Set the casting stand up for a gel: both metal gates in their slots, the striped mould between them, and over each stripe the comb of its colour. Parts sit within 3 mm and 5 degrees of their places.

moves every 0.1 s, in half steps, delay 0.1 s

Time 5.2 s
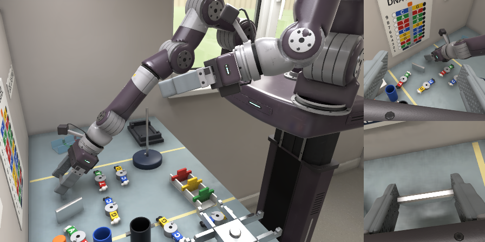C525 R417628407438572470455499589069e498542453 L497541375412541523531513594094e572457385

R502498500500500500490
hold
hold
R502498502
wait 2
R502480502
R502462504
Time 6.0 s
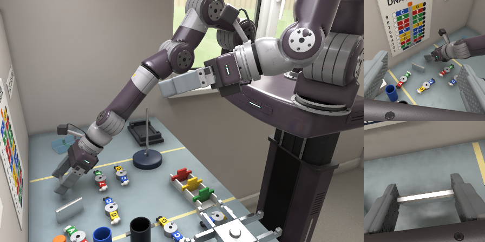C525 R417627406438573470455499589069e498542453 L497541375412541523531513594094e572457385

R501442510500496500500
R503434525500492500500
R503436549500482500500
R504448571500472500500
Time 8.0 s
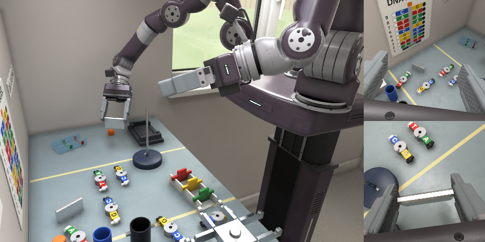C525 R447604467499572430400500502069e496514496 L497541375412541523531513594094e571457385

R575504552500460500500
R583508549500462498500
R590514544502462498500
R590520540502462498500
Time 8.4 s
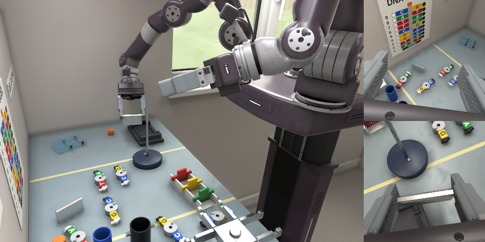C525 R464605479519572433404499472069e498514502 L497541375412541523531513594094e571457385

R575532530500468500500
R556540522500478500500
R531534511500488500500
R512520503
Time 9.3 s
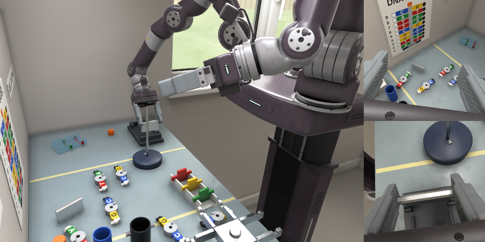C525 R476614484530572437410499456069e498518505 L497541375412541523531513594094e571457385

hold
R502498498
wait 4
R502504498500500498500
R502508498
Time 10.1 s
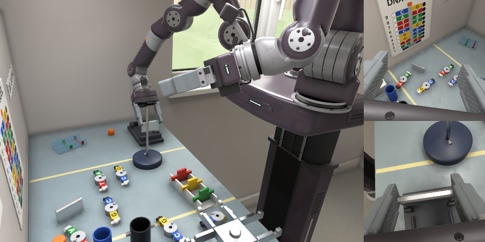C525 R476614484530572437410499456069e498519505 L497541375412541523531513594094e571457385

R502508500500498498500
R502508500
R502508498
R502510498
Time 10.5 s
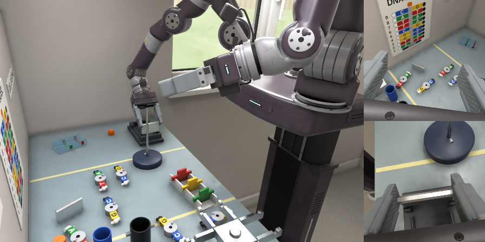C525 R476616484532571438411501455069e497520505 L497541375412541523531513594094e571457385

R502508500
R502508500
R502510500
R502510500
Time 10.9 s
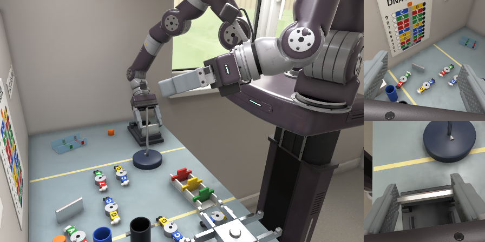C525 R476618484532571438411501455069e496523505 L497541375412541523531513594094e571457385

R502508500
R502508498
R502508498
R502510500
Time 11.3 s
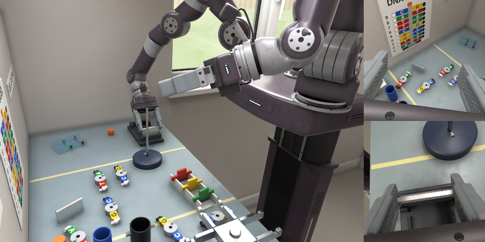C525 R476620484532571438411501455069e496524505 L497541375412541523531513594094e571457385

R502510500
R502510500
R502508500
R502498500500500500500
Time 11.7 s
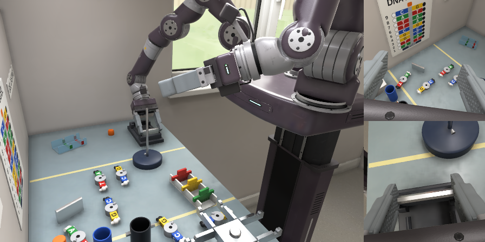C525 R476622484532571437411500455069e496526505 L497541375412541523531513594094e571457385

hold
hold
hold
hold
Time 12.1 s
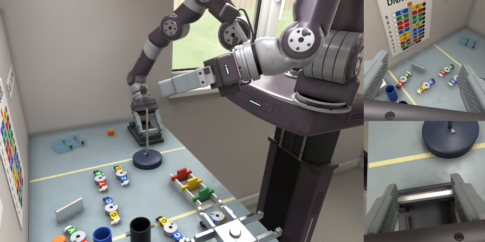C525 R476622484532571437411500455069e496526505 L497541375412541523531513594094e571457385

R502498498502500500500
R502498498502500500513
hold
hold
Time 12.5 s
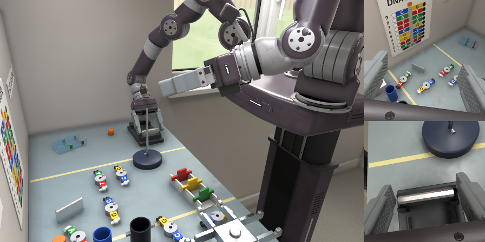C525 R476622483532571438411501455082e496525505 L497541375412541523531513594094e571457385

R502488500
R502472500
R498456496500502500500
R491446489500504500500
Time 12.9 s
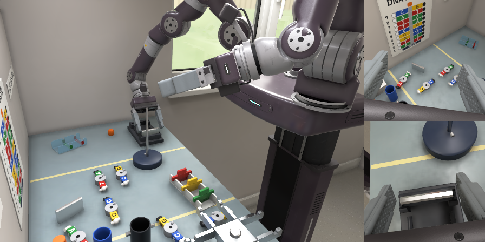C525 R476619484532572438411501455082e496523505 L497541375412541523531513594094e571457385

R471454475500510500500
R446468456500518500500
R428486440498526500500
R419496429498530500464
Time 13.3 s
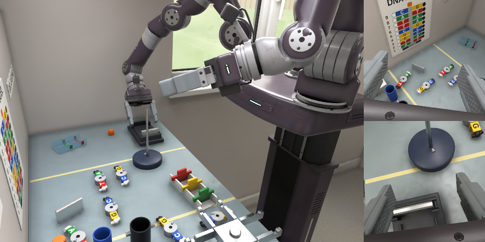C525 R468611477526572436407501464082e496517502 L497541375412541523531513594094e571457385

R420502421500532500500
R429502414500534502500
R440502407500536502500
R446502404500538502500
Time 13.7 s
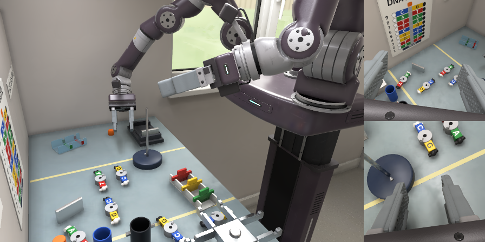C525 R451612458509572431401502488046e491519492 L497541375412541523531513594094e571457385

R450502402500538502500
R455502400498538502500e510506447
R459502399498536502500e512508443
R461502399500536504500e514510441 Le504500502
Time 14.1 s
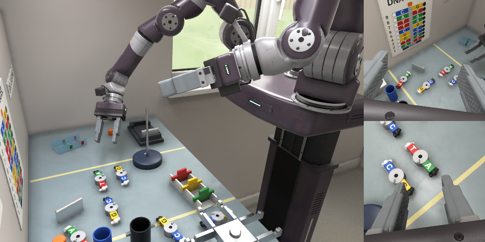C525 R441613438491572431401501514046e492520481 L497541375412541523531513594094e572458386

R465502398500538502500
R467502398500538502500
R477502397500536502500
R485502396500536502500
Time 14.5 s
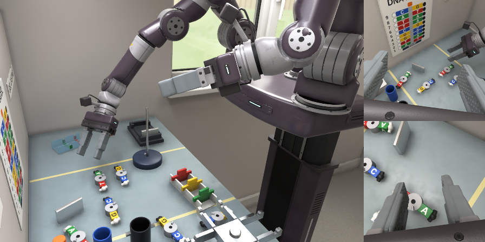C525 R434614417474573437408500539046e495521468 L497541375412541523530513594094e572457386

R497502395500534502500
R509502396500532502500
R514506405500530502500
R513510415500526500500
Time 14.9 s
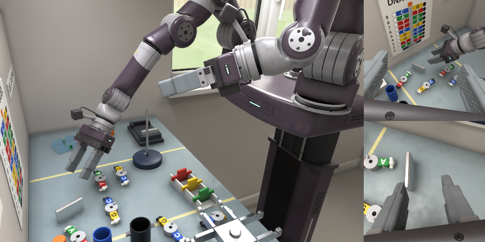C525 R434615396460573445419500558046e500525455 L497541375412541523530513594094e572457386

R507514438498518500500
R500514464
R499512488
R500504498
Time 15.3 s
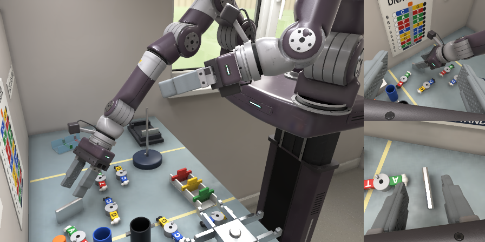C525 R435618387456573448424500565046e501529449 L497541374412541523531513594094e572457386

hold
hold
R494508495500502502480
R485522488
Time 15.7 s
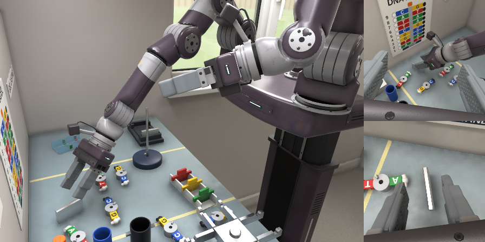C525 R434618386455572448424500565039e501531449 L497541375412541523531513594094e572457386

R483536486500500500500
R485540486
R491532493
R496520498
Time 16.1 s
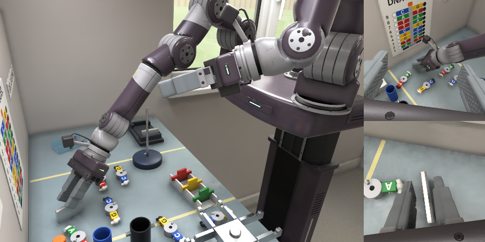C525 R431626383455573448424500565026e498538446 L497541374412541523531513594094e572457386

hold
R502502502
hold
hold
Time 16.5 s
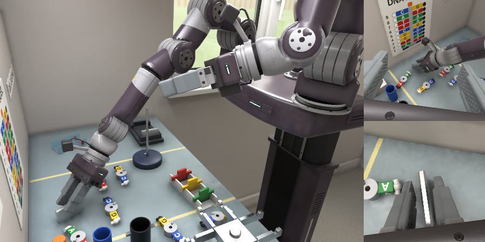C525 R431627383455572448424500565026e498540446 L497541374412541523531513594094e572457386

hold
R502498502500500500474
hold
hold
hold
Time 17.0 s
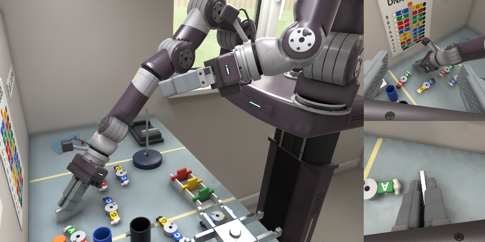C525 R431627383455572448424500565009e498540446 L497541374412541523531513594094e572457386

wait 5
R502498502
hold
hold
R502480502
R502460504
R498442516
R494438536500502500500
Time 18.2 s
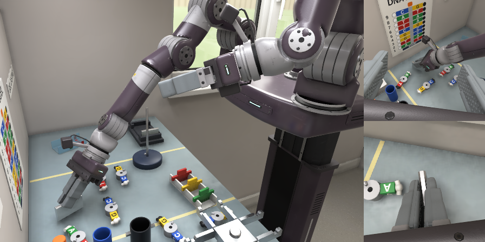C525 R431624383455572448424500565009e498536446 L497541374412541523531513594094e572457386

R485448563500506500500
R480466588500508500500
R478482606500508500500
R479490614500510500500
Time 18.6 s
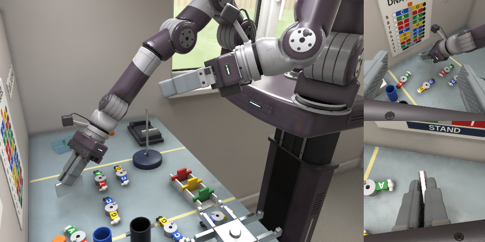C525 R428614397453572449427500568009e499525456 L497541374412541523531513594094e572457386

R487494615500510500500
R495492616500510500500e510482555
R503492615500510500500e506470553 Le494498495
R509492616500510500500e502464551 Le496500498
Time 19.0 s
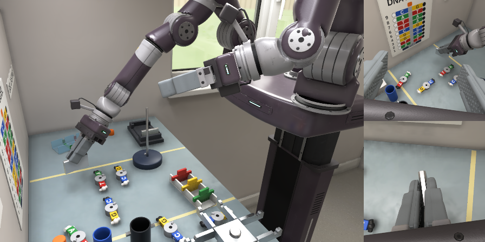C525 R426612421450572452431500573009e501521468 L497541375412541523531513594094e571457385

R518496615502510500500
R519494617502512500500
R522494615500512500500
R524492615500510500500
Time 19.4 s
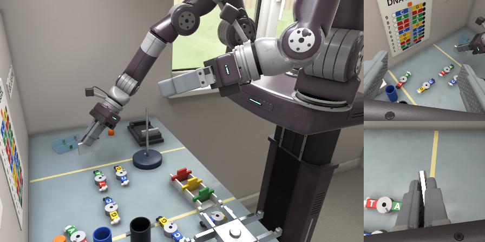C525 R428611441447572456436500577009e502516476 L497541375412541523531513594094e571457385

R526492613500510500500
R528492612500510500500
R530492612502510500500
R534492612502510500500
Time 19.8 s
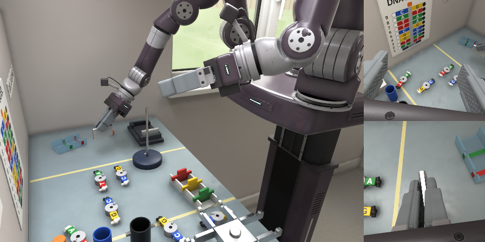C525 R434610467443572460442500582009e504509489 L497541375412541523531513594094e571457385

R538494609500510500500
R545494607500512500500
R553494604502512500500
R560492599502510500500
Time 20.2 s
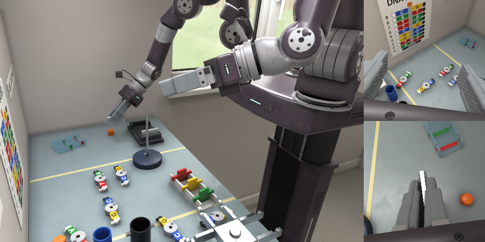C525 R442609489440572464449500586009e508505501 L497541375412541523531513594094e571457385

R564496592500508500500
R565502586500508500500
R555516570502508500500
R540528553
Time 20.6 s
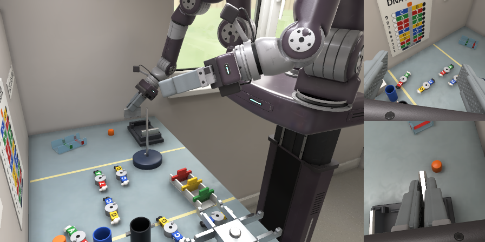C525 R455609507438571468454500589009e514505511 L497541375412541523531513594094e571457385

R521528528500504498500
R507518511
R502508500
hold
